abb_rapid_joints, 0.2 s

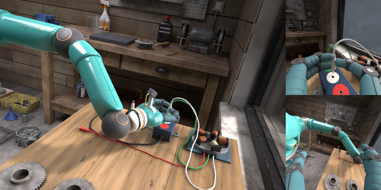R joints 63 54 4 101 136 -81 27, 463 -140 259, -18 98 -8, 94 20 26, 126, tips 0 -75 146, 12 74 147, -12 74 147. L joints 120 32 -120 53 -138 96 30, 747 323 88, 44 89 -7, 89 -45 -5, 4, tips 0 11 128, 12 -8 130, -12 -11 131. Torso joints 353. Base. Camera 811 -322 398, -23 89 -40, 94 30 14
T_ROB_R: MoveAbsJ [63.3,54.3,3.7,100.8,135.9,-80.7,27.2], vmax, fine, tool0;
T_ROB_R: g_MoveTo 126.1;
T_ROB_R: Set_thumb [0.0,-74.9,145.6];
T_ROB_R: Set_index [11.5,73.6,146.7];
T_ROB_R: Set_middle [-11.5,73.6,146.7];
T_ROB_L: MoveAbsJ [119.6,32.1,-120.3,53.2,-138.0,95.8,30.4], vmax, fine, tool0;
T_ROB_L: g_MoveTo 3.9;
T_ROB_L: Set_thumb [0.0,11.4,128.5];
T_ROB_L: Set_index [11.5,-8.4,130.1];
T_ROB_L: Set_middle [-11.5,-10.8,130.5];
Set_torso [352.6];
Set_base [0.0,0.0,0.0];

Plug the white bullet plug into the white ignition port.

T_ROB_L: MoveAbsJ [118.2,31.1,-120.4,51.7,-138.2,95.3,31.0], vmax, fine, tool0;
T_ROB_L: g_MoveTo 0.0;
T_ROB_L: Set_thumb [0.0,-2.7,119.4];
T_ROB_L: Set_index [11.5,4.5,122.6];
T_ROB_L: Set_middle [-11.5,2.2,123.1];
Set_base [-0.1,0.0,0.0];
